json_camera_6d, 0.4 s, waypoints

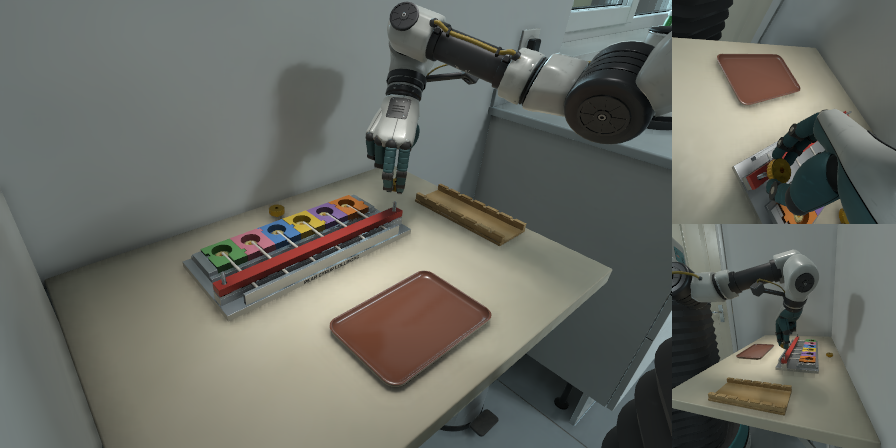R 105 -73 738, -3 85 53, -33 49 -81, 22, tips 15 27 124, 24 63 125, 6 64 125, -10 42 56, -22 42 51. Base. Camera 425, 2 -85 -53
{"arm": {"position": [0.105, -0.073, 0.738], "rotation": [0.945, 0.192, -0.265, -0.326, 0.489, -0.809], "gripper": 0.022, "thumb": [0.015, 0.027, 0.124], "index": [0.024, 0.063, 0.125], "middle": [0.006, 0.064, 0.125], "ring": [-0.010, 0.042, 0.056], "little": [-0.022, 0.042, 0.051]}, "base": [0.000, 0.000, 0.000]}

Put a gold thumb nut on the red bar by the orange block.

{"arm": {"position": [0.107, -0.063, 0.744], "rotation": [0.944, 0.189, -0.269, -0.329, 0.495, -0.804], "gripper": 0.007, "thumb": [0.016, 0.041, 0.120], "index": [0.022, 0.057, 0.123], "middle": [0.006, 0.057, 0.122], "ring": [-0.010, 0.043, 0.056], "little": [-0.021, 0.042, 0.051]}, "base": [0.000, 0.000, 0.000]}
